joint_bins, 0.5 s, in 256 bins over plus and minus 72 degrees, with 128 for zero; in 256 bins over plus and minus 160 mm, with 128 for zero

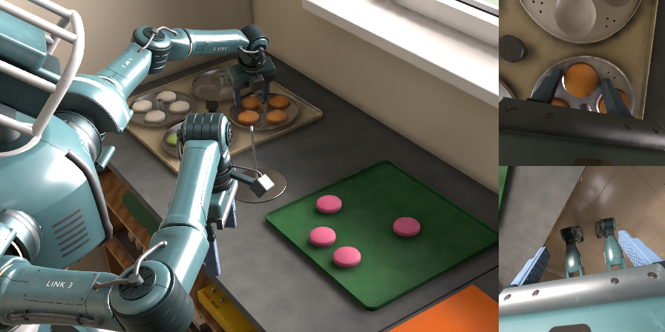R joints 100 16 -78 107 -76 101 -87, 353 -1 994, 0 0 -100, 0 -100 0, 110. L joints 58 88 -83 43 -92 67 80, 221 827 790, -16 30 -94, 86 51 1, 64. Torso joints 309. Base. Camera 668 -983 1824, -21 81 -55, 98 19 -9

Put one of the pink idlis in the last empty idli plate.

128 128 128 128 128 128 128 255 135 135 136 146 115 141 138 148 128 128 128 128
